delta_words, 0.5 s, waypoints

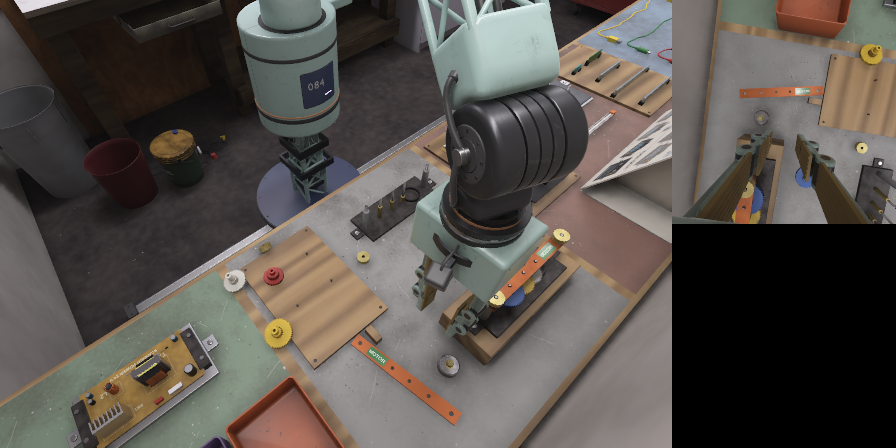R 144 563 256, 0 100 0, -65 0 76, 47. Camera 648, -3 79 61, 100 4 0

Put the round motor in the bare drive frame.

R right 9 down 22 near 50 ccw 15
